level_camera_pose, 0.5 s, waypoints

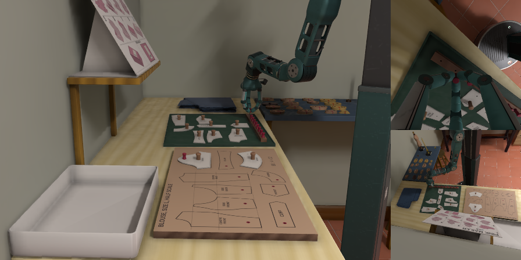R 254 399 1812, 0 100 0, 14 0 -99, 6, tips 0 -11 151, 10 6 151, -10 6 151. Base. Camera 455, 0 27 96, 100 0 0
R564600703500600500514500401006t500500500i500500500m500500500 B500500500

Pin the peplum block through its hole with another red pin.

R556590676502600500522500402000t500508496i490494494m510495494
